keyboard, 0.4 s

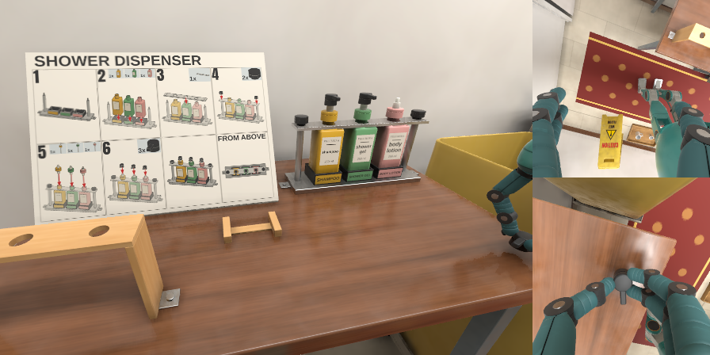R 371 230 274, 0 100 1, 49 1 -87, 12, tips 0 -15 144, 12 15 146, -12 13 146. L -445 -87 -54, 0 100 0, 89 0 45, 126, tips 0 75 145, 12 -74 147, -12 -74 147. Base. Head -27 27. Camera 264, 0 45 89, 100 0 0

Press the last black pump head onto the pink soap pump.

R> a18 r61 w43 q14 x12
